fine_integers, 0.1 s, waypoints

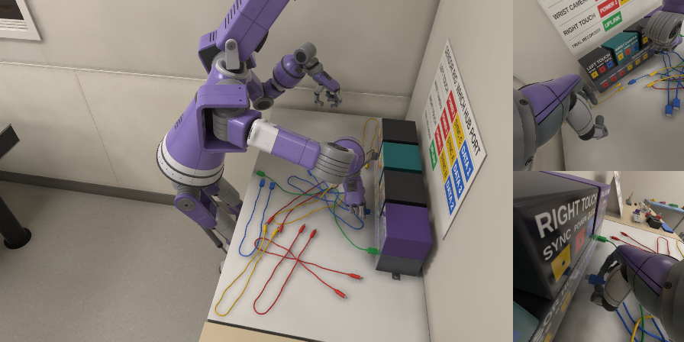R 478 -272 24, 35 -13 -93, -31 -95 2, 4, tips 18 33 106, 19 60 108, 6 45 62, -11 44 56. L 421 153 169, -2 -17 -98, -89 45 -6, 14, tips 17 -26 107, 17 -68 108, 6 -43 74, -10 -40 66. Base. Camera 93 -1096 1041, 2 72 -69, 100 -6 -3
47824,-27198,2360,29782,-4628,5657,450,1758,3301,10640,1874,5983,10839,649,4519,6199,-1079,4378,5552,42056,15309,16915,15818,-25852,2118,1430,1698,-2632,10658,1734,-6787,10795,620,-4337,7435,-987,-4001,6570,0,0,0

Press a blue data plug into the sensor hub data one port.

48490,-27347,2331,29633,-4997,5276,0,1954,5097,9546,2192,4106,9634,651,4446,6291,-1083,4386,5555,42073,15273,16905,15816,-25813,2014,1469,1678,-2634,10581,1732,-6785,10790,621,-4359,7378,-1048,-4009,6533,-33,17,-1
